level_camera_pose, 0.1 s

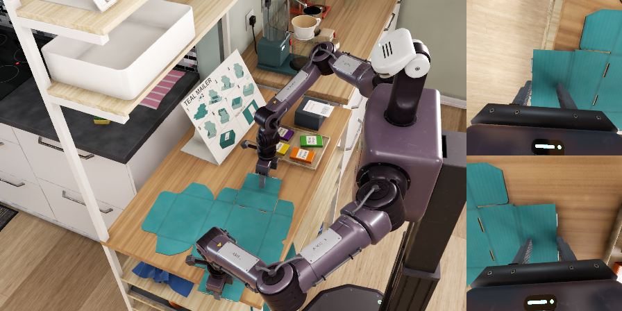R 55 1352 1249, -7 100 -4, 32 6 94, 51. L -103 1351 790, -3 100 8, 32 -7 95, 51. Base. Camera 1374, -3 70 72, 100 5 0
R514838562493600496532506594051 L474838448497600508532493595051 B500500500

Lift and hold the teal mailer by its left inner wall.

R513835561493600495532507594050 L475834449498600510532492594050
